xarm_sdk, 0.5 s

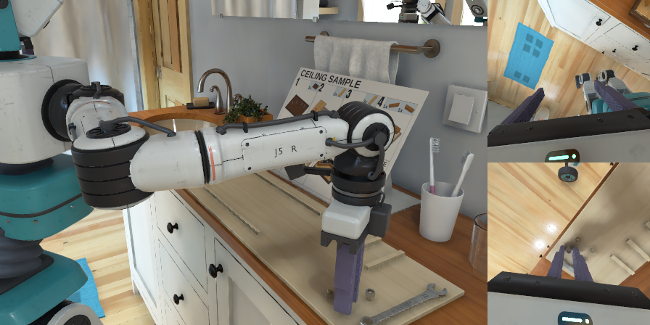R 16 -712 31, 0 0 -100, 100 -9 0, 21. L 290 300 223, 0 0 -100, 0 -100 0, 128. Base. Camera -497 -796 439, 84 41 -36, 43 -90 -1
right.set_servo_cartesian([16.0, -712.4, 31.3, -179.9, 0.1, 85.1])
right.set_gripper_position(138)
left.set_servo_cartesian([290.2, 299.8, 222.8, 179.7, -0.1, 0.2])
left.set_gripper_position(850)
base.move(0.0, 0.0, 0.0)

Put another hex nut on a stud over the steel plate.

right.set_servo_cartesian([16.1, -712.4, 31.6, -179.9, 0.1, 85.1])
right.set_gripper_position(98)
